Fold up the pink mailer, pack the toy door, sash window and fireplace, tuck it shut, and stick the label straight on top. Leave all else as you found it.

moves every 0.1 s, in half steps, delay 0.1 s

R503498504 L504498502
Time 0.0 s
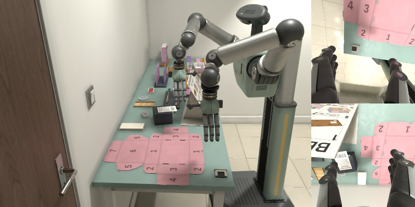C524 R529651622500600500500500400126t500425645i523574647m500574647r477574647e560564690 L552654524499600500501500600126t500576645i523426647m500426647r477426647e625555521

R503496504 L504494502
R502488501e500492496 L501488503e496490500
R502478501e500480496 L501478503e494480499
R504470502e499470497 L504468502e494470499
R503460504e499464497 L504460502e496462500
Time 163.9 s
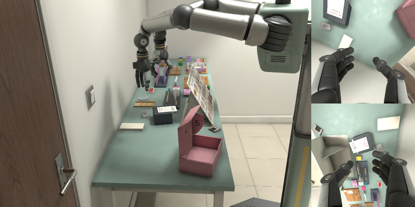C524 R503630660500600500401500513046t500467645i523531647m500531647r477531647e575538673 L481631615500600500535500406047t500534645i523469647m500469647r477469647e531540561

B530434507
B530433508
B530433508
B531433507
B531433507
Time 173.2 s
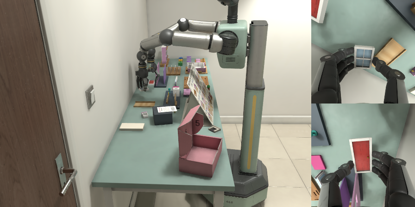C524 R488680782497600503400497499042t500469644i523528646m500528646r477528646e553583811 L475677738493600500536502407042t500531645i523471646m500471646r477471646e517581682

R540442491508468506500 L564412465498524517500
R544444493510466507500 L566412466496526518500e518430433
R544444493510466507500 L566412466496528516500e524428443
R544446493508466506500 L566416466496526516500e534420450
R544446493508464506500 L566414466496526516500e542420452
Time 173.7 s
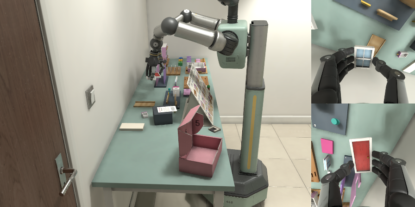C524 R499665780487599509406491466042t500469644i523528646m500528646r477528646e560569819 L491653729476597502511505401042t500531645i523472646m500471646r477471646e523560662

R544448493510466507500e528452512 L564416465496526516500e544432452
R544446493510466507500 L564412465496528518500e555424451
R543444490510464507500 L565412463496528518500e560428451
R544446493510466507500 L566414466496526516500e559444449
R542446492510466507500 L560422469497524514500e561454450
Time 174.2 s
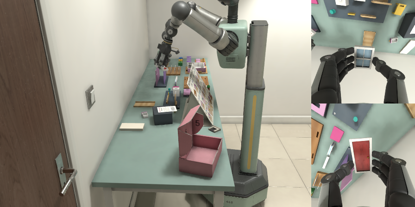C524 R510650778476596512423489437042t500469644i523528646m500528646r477528646e569556823 L509629720460592507485501401042t500531645i523472646m500471646r477471646e539541647

R542446492511466505500 L537452480496514509500e541470471
R541446494511466505500 Le513490495
R541448494508466506500 L499498502
R541448494508466506500
R544446493510466507500 L504498502500500500500
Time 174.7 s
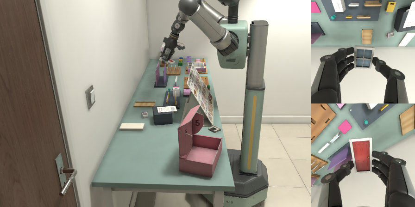C524 R520637777467594512446492416042t500469644i523528646m500528646r477528646e580546827 L511625718459591508481499402042t500531645i523472646m500471646r477471646e544537643

R546444492510464507500
R546446494508466506500
R540450495508470506500
R524470496504480504500e528484507
L500500500
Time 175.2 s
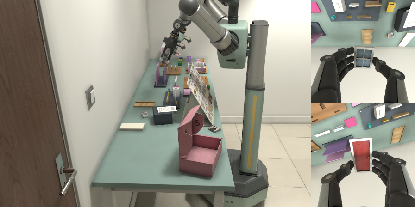C524 R530625775458590508473496404042t500469644i523528646m500528646r477528646e592539832 L512625718458591508481500402042t500531645i523472646m500471646r477471646e544537643

hold
hold
R503498499
hold
hold
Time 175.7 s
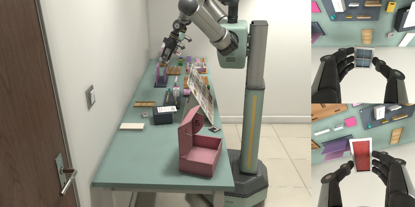C524 R530625775458591508473496404042t500469644i523528646m500528646r477528646e592539832 L511625718459591508481500402042t500531645i523472646m500471646r477471646e544537643

L504496502
hold
hold
hold
B499501500
B498504499
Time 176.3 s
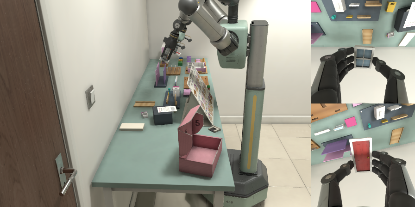C524 R530625775458591508473496404042t500469644i523528646m500528646r477528646e592539832 L511625718459591508481500402042t500531645i523472646m500471646r477471646e544537643

R503498499502500501500 B496509499
B494513498
B491517498
B489522497
B487526496
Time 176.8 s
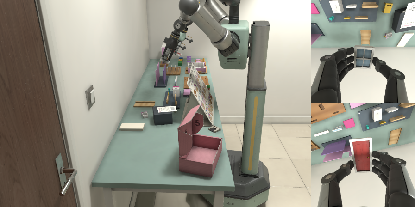C524 R531625769458590508472496404042t500469644i523528646m500528646r477528646e594539823 L513625712459591508480499402042t500531645i523472646m500471646r477471646e545537635

B485530496
B483534496
B482537495
B480541494
B478545494
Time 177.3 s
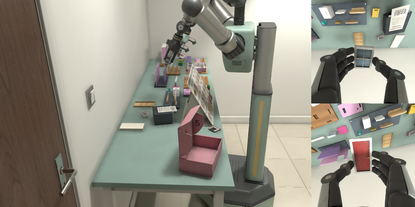C524 R536625748458590509470496405042t500469644i523528646m500528646r477528646e600539803 L517625692459591509478499402042t500531645i523472646m500471646r477471646e547537616

B476548493
B475551493
B474554492
B472557492
B471558492
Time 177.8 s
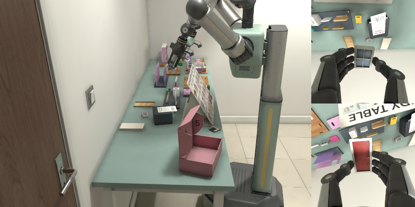C524 R542625723459590510468496405042t500469644i523528646m500528646r477528646e608539773 L521625667459591510476499403042t500531645i523472646m500471646r477471646e550537587

B470560492
B470561491
B469564491
B468566491
B468566491
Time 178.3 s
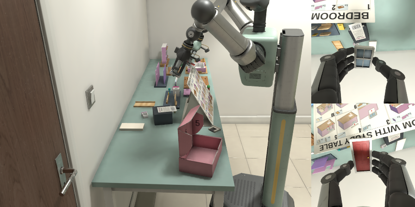C524 R549625685459590512464496407042t500469644i523528646m500528646r477528646e616539736 L526625630459591511472499404042t500531645i523472646m500471646r477471646e552537552

B467567491
B468565491
B467567491
B468566490
B468565491
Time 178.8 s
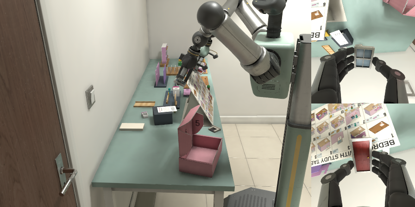C524 R555625651459590513462496408042t500469644i523528646m500528646r477528646e624539696 L530625597460591513469500405042t500531645i523472646m500471646r477471646e553537515

B468564491
B469563491
B470561491
B470561492
B472558492
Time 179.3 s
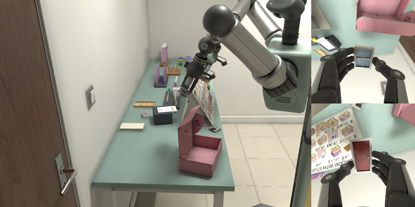C524 R559625612460590515458496409042t500469644i523528646m500528646r477528646e629539659 L532625559460591514466500406042t500531645i523472646m500471646r477471646e553537480

B473556492
B474553493
B475550493
B476548493
B478544494
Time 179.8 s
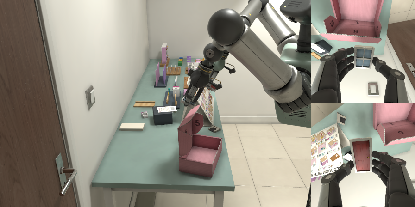C524 R562625583460590516455496411042t500469644i523528646m500528646r477528646e633539627 L533625530461591515463500407042t500531645i523472646m500471646r477471646e552537451

B480540495
B482537495
B484533495
B486529496
B488525496
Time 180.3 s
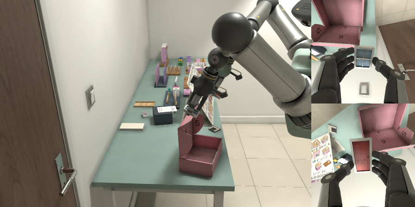C524 R563625562461590517454497411042t500469644i523528646m500528646r477528646e635539606 L533625510461591516461500408042t500531645i523472646m500471646r477471646e550537431

B490521497
B491516498
B493512498
B496508499
hold
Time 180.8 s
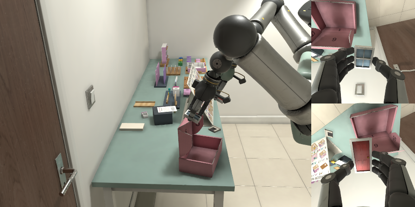C524 R564625554461590517453496412042t500469644i523528646m500528646r477528646e636539596 L534625502461591516461500408042t500531645i523472646m500471646r477471646e550537422

hold
hold
hold
hold
hold
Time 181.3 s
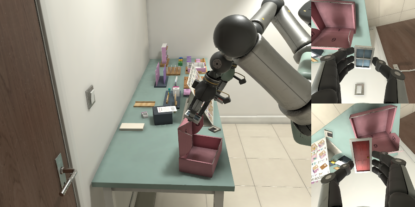C524 R563625554461590517453496412042t500469644i523528646m500528646r477528646e636539596 L534625503461591516461500408042t500531645i523472646m500471646r477471646e550537422

hold
hold
hold
R539504511496498496500
R568514516492494489500
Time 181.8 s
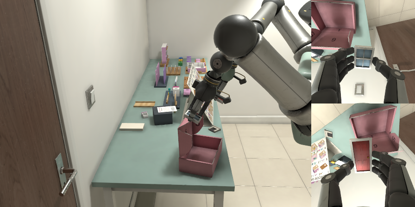C524 R569626555463592515454496411042t500469644i523528646m500528646r477528646e639539599 L533625502461591516461500408042t500531645i523472646m500471646r477471646e550537422

R547538501492494489500
R507568477493494488500
R478586458491494487500e423532489
R467590450491494487500e416536481
R469590449493494488500e415544478
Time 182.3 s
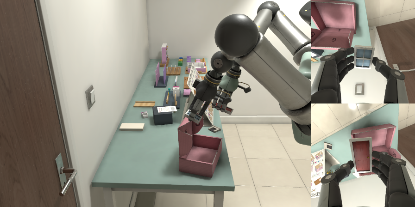C524 R568643548473596506458494409042t500469644i523528646m500528646r477528646e628548600 L533625502461591516461500408042t500531645i523472646m500471646r477471646e550537422

R474592449492492489500e417554479
R473588451489492490500e424558478
R472592453490494488500e427564477
R471590455492494489500e432564471
R474584458492494489500
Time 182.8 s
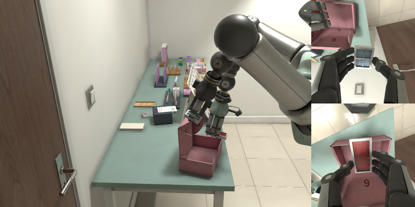C524 R560669535484599497463491407042t500469644i523528646m500528646r477528646e607564592 L534625502461591516461500408042t500531645i523472646m500471646r477471646e550537422

R485550472
R498516490
hold
hold
hold
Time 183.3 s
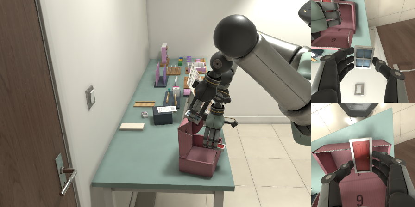C524 R558676531487599494464490407042t500469644i523528646m500528646r477528646e602569590 L534625502461591516461500408042t500531645i523472646m500471646r477471646e550537422

R500498500
R497498501
hold
hold
hold
R471518504499498502500
